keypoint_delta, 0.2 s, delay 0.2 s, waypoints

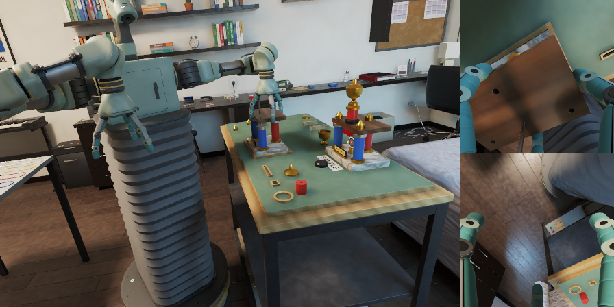R -312 230 712, 0 100 0, 82 0 57, 142, tips 0 -82 147, 71 41 147, -71 41 147. L 133 286 1114, 0 100 0, 14 0 -99, 119, tips 0 59 148, 62 -36 147, -63 -36 148. Base. Camera 463, -4 37 93, 99 10 0

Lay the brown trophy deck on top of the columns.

R500500500500500500500500500 L500510500499500515501500485t501493500i460508500m537508500 B500500500
